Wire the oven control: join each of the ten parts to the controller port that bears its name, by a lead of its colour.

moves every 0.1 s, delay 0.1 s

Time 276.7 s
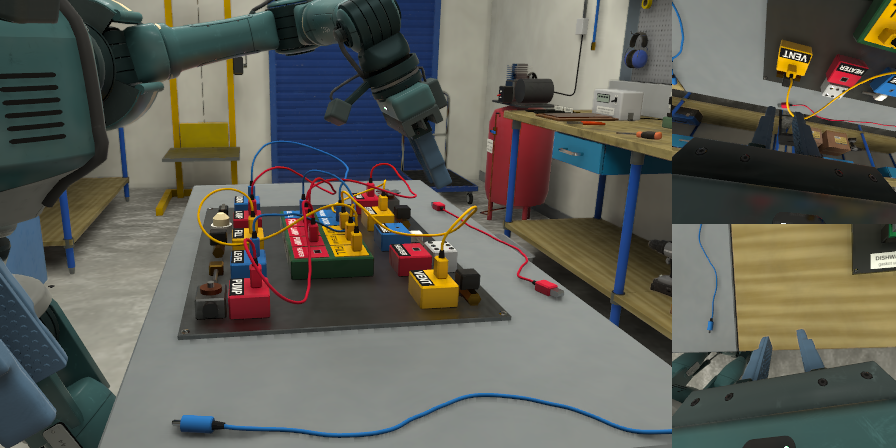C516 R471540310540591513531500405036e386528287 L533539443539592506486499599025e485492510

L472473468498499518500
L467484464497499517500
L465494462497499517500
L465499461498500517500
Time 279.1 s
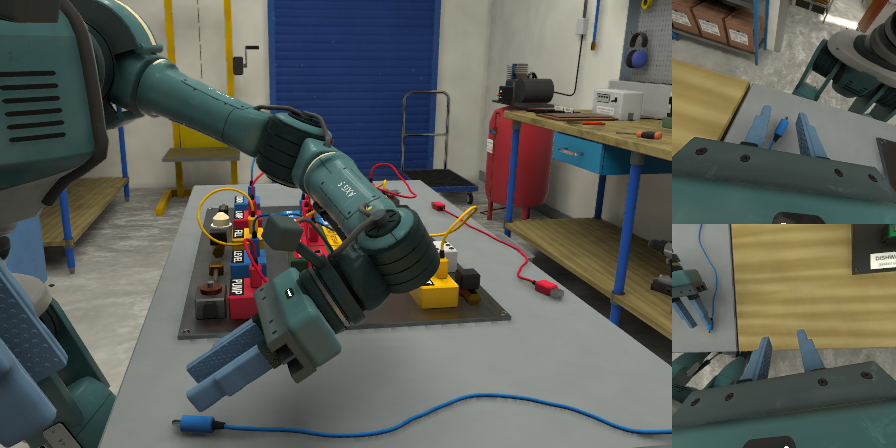C516 R471540310540591513531500405036e386528287 L470575372417553480477500597036e488535452

hold
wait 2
L499511502500500500496
L498521503
L499521502
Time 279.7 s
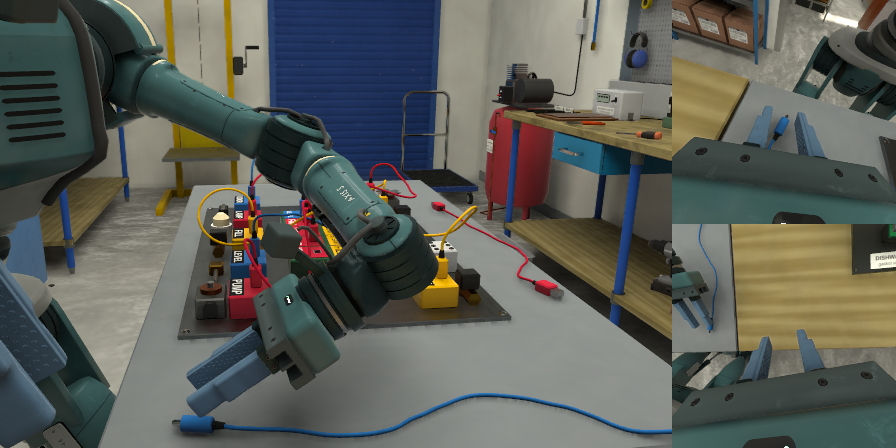C516 R471540310540591513531500405036e386528287 L470580372417553480476500597032e487538452

L499516500
L499511500
L500506500
hold
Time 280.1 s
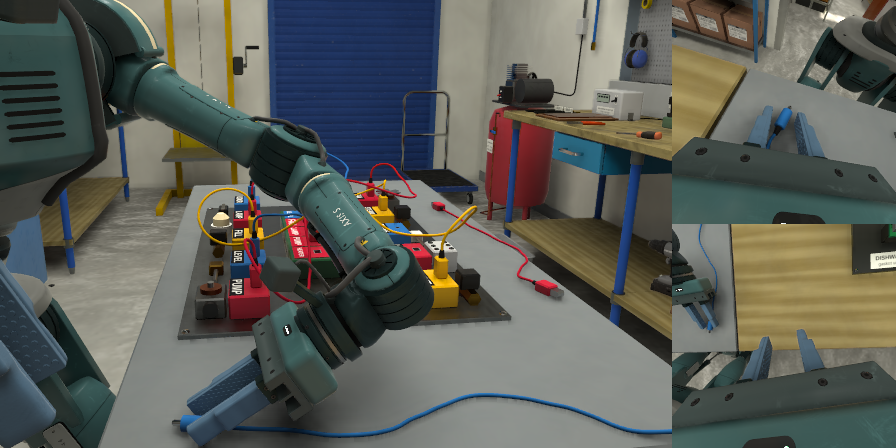C516 R471540310540591513531500405036e386528287 L470585373417553480477500597032e485540451

L500501500
L500501500500500500468
hold
hold
